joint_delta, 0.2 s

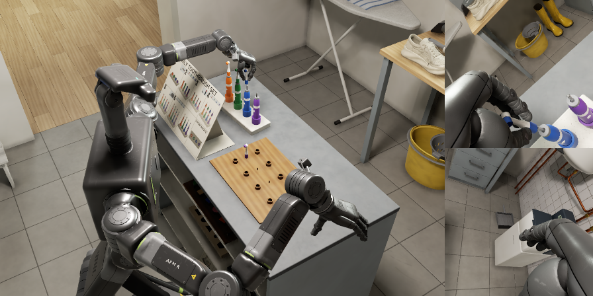R joints 93 44 -65 91 -114 90 -139, 559 -234 389, 0 0 -100, 100 0 0, 96, tips 15 -12 123, 21 106 124, 4 106 125, -13 107 122, -28 104 102. L joints 57 91 -57 68 93 -53 -5, 402 708 233, 0 0 -100, -95 -32 0, 4, tips 14 -35 124, 24 -54 126, 6 -54 125, -10 -43 56, -22 -42 51. Torso joints 385. Base. Camera 255 -985 1398, 1 73 -68, 100 -4 -3

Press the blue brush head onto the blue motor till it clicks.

L499501499503499502503496t501490497i498507497m500505498r500500500l501500500 B500500500
